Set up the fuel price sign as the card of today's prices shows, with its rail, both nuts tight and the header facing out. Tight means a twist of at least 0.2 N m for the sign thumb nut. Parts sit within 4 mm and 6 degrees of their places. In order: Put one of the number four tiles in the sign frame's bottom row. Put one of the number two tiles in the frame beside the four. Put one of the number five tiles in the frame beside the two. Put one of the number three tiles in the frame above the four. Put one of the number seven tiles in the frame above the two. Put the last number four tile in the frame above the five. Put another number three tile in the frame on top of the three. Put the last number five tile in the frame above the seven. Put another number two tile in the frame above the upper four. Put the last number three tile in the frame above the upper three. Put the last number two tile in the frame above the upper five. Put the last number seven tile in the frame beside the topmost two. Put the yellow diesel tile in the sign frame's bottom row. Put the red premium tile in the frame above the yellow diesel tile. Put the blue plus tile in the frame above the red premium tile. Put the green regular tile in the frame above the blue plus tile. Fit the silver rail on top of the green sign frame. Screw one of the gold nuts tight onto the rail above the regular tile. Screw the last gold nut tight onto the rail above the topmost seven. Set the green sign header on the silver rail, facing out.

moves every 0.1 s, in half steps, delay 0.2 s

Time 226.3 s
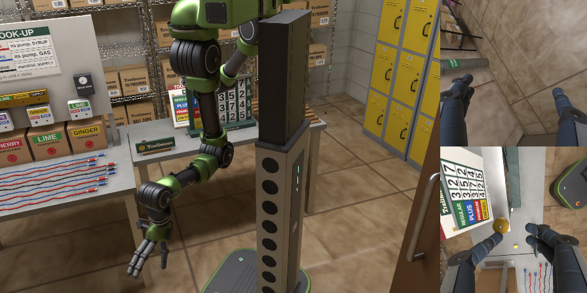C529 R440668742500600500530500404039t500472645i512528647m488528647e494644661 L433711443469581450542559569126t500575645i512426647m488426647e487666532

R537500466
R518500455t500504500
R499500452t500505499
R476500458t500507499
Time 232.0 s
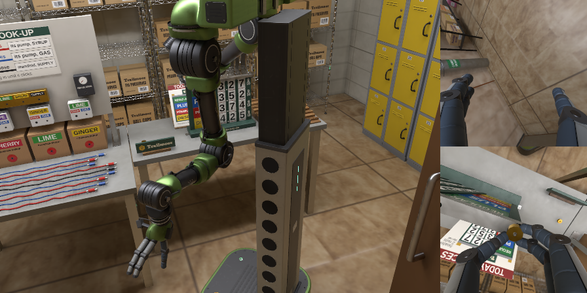C529 R441670749500600500428500431012t500485644i512518646m488509645e483629670 L433711443469581450542559569126t500575645i512426647m488426647e487666532

Rm500487494
R504496495500506500500
R504496495500516500500
R504496495500524500500
hold
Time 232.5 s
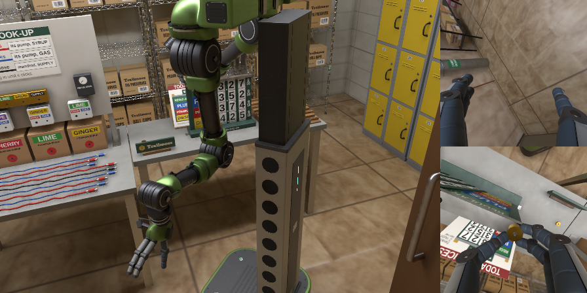C529 R441670749500600500430500428012t500485644i512518646m488509645e484630670 L433711443469581450542559569126t500575645i512426647m488426647e487666532

hold
hold
hold
R502494494t500523488i500477490m500489495
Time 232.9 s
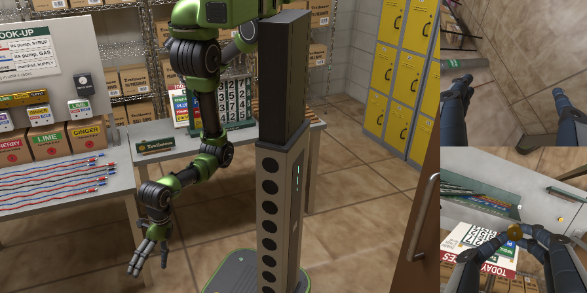C529 R441670749500600500424500435012t500485644i512518646m488509645e483628671 L433711443469581450542559569126t500575645i512426647m488426647e487666532

R502492494t500510496i500490497m500495498
R502490494t500499500i500501500m500501500
R502488494t500498500i500502500m500502500
Rt500497500i500503500m500502500
R501486496t500501500i500499500m500499500
R501472496t500498500i500502500m500502500
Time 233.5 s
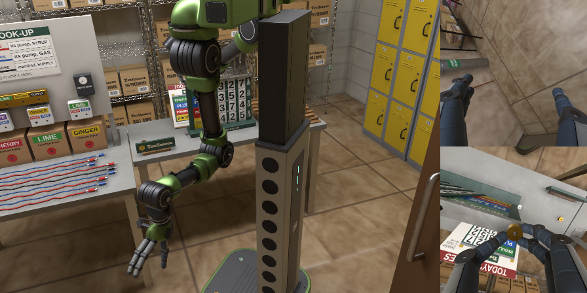C529 R442670749500600500423500436017t500482645i512521647m488512645e483628671 L433711443469581450542559569126t500575645i512426647m488426647e487666532

R498458499502498501500t500490500i500507500m500514500
R485452503507488501500t500488500i500507500m500517500
R467460508516472500500t500492501m500513501
R445488508523454498500m500505501
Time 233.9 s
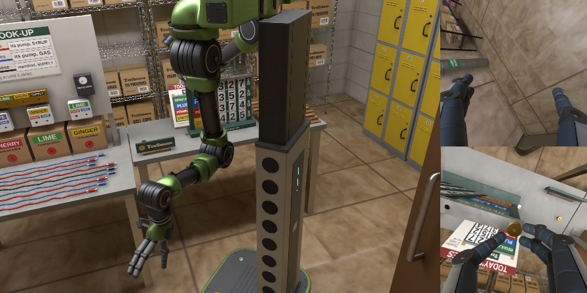C529 R441665748500600501423500436028t500476645i512525647m488519646e483627671 L433711443469581450542559569126t500575645i512426647m488426647e487666532

R431524504525440498500
R424566485523430498500
R428600462518424497500
R444624439508428497500
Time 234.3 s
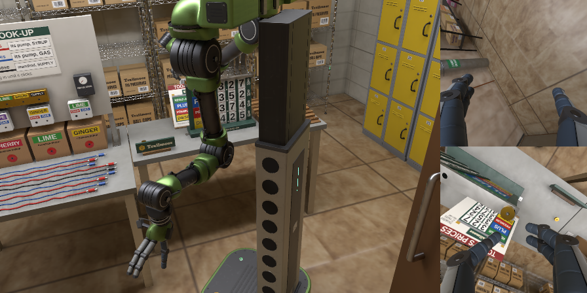C529 R433664750499599512442509419040t500471646i512528647m488528647e481628668 L433711443469581450542559569126t500575645i512426647m488426647e487666532

R466638423501434496500
R484642415495440496500
R496646412494442495500
R503646413494442498500
